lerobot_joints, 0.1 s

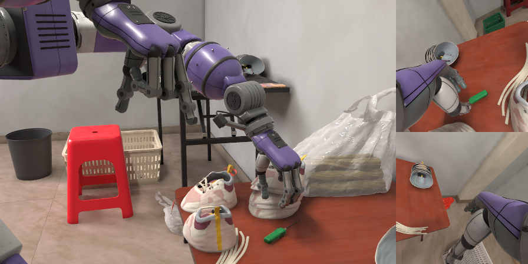R joints 141 8 -84 102 -112 97 -88, 507 98 329, 0 0 -100, 100 0 0, 72, tips 15 -12 123, 16 105 124, 6 43 75, -10 40 66. L joints -48 105 59 90 89 -27 3, 562 415 85, -1 0 -100, -98 21 0, 32, tips 15 -23 124, 24 -70 125, 6 -70 125, -10 -40 66. Torso joints 236. Camera 822 -277 444, -53 80 -29, 84 55 0
{"right_j1.pos": 141.4, "right_j2.pos": 7.6, "right_j3.pos": -83.8, "right_j4.pos": 102.1, "right_j5.pos": -112.2, "right_j6.pos": 97.3, "right_j7.pos": -88.3, "right_grip.pos": 75, "right_thumb_x.pos": 15.1, "right_thumb_y.pos": -12.3, "right_thumb_z.pos": 123.0, "right_index_x.pos": 15.5, "right_index_y.pos": 105.5, "right_index_z.pos": 123.8, "right_middle_x.pos": 5.8, "right_middle_y.pos": 43.5, "right_middle_z.pos": 74.7, "right_ring_x.pos": -10.1, "right_ring_y.pos": 40.3, "right_ring_z.pos": 66.0, "left_j1.pos": -48.0, "left_j2.pos": 105.2, "left_j3.pos": 59.4, "left_j4.pos": 89.6, "left_j5.pos": 89.4, "left_j6.pos": -26.9, "left_j7.pos": 3.4, "left_grip.pos": 34, "left_thumb_x.pos": 15.0, "left_thumb_y.pos": -22.9, "left_thumb_z.pos": 124.1, "left_index_x.pos": 23.7, "left_index_y.pos": -70.3, "left_index_z.pos": 125.1, "left_middle_x.pos": 6.0, "left_middle_y.pos": -69.9, "left_middle_z.pos": 124.9, "left_ring_x.pos": -9.8, "left_ring_y.pos": -40.4, "left_ring_z.pos": 66.3, "t1.pos": 236.4}

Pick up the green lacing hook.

{"right_j1.pos": 141.1, "right_j2.pos": 7.7, "right_j3.pos": -84.0, "right_j4.pos": 102.2, "right_j5.pos": -112.4, "right_j6.pos": 97.2, "right_j7.pos": -88.1, "right_grip.pos": 75, "right_thumb_x.pos": 14.9, "right_thumb_y.pos": -12.0, "right_thumb_z.pos": 123.1, "right_index_x.pos": 15.7, "right_index_y.pos": 105.6, "right_index_z.pos": 124.2, "right_middle_x.pos": 5.8, "right_middle_y.pos": 43.4, "right_middle_z.pos": 74.6, "right_ring_x.pos": -10.2, "right_ring_y.pos": 39.9, "right_ring_z.pos": 66.2, "left_j1.pos": -50.9, "left_j2.pos": 111.3, "left_j3.pos": 53.9, "left_j4.pos": 83.5, "left_j5.pos": 94.2, "left_j6.pos": -18.7, "left_j7.pos": 0.8, "left_grip.pos": 34, "left_thumb_x.pos": 15.1, "left_thumb_y.pos": -22.7, "left_thumb_z.pos": 124.0, "left_index_x.pos": 23.7, "left_index_y.pos": -70.6, "left_index_z.pos": 124.9, "left_middle_x.pos": 5.9, "left_middle_y.pos": -70.0, "left_middle_z.pos": 124.9, "left_ring_x.pos": -9.8, "left_ring_y.pos": -40.4, "left_ring_z.pos": 66.6, "t1.pos": 239.0}
